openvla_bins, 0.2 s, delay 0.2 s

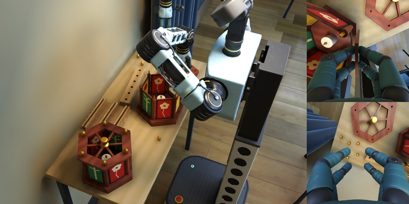R 55 -375 1783, -2 69 73, 5 73 -69, 28, tips 19 -22 131, 19 22 131, -19 21 131, -19 -22 131. L 125 -135 1646, -2 69 73, 78 -44 44, 0, tips 18 6 130, 19 -9 130, -19 -9 130, -19 6 130. Base. Camera 1285, 2 -68 -73

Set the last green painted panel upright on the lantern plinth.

128 128 128 128 128 128 64 128 128 128 128 128 128 128 128 128 128 128 128 124 132 126 126 126 130 0 128 128 128 128 128 128 128 128 128 128 128 128 128 128 128
